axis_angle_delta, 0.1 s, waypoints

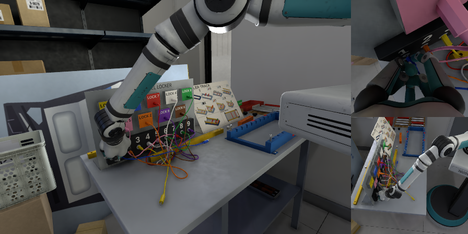R 576 577 61, 68 4 -73, -63 -49 -61, 25, tips 0 17 121, 13 2 145, -15 -21 75, 13 -15 97, -11 3 144. Base. Camera -130 504 386, 94 -23 -27, -26 -96 -7

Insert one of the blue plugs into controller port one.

position: 0.3 0.3 0.2; rotation: 0.54 -0.79 -0.31 0.1; gripper: 3.2; thumb: 0.0 1.1 -1.9; index: -1.7 -0.1 -1.0; middle: 0.2 0.2 1.6; ring: -0.1 -0.2 -0.4; little: 1.5 -0.2 -0.8
base: 0.0 0.0 0.0
